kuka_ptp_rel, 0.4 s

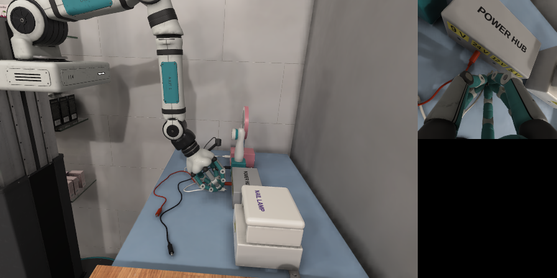R joints 0 67 110 0 -33 108, 612 -1 46, 59 -1 -81, -26 -95 -18, 8, tips 0 -12 145, 12 -4 145, 7 9 145, -6 12 145, -12 -6 146. Torso joints 931. Base. Camera 610 -741 467, -4 95 -32, 100 6 4

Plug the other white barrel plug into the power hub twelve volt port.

PTP_REL {A1 -0.01, A2 0.70, A3 -1.60, A4 -1.04, A5 0.88, A6 0.05}
GRIP(0.0)
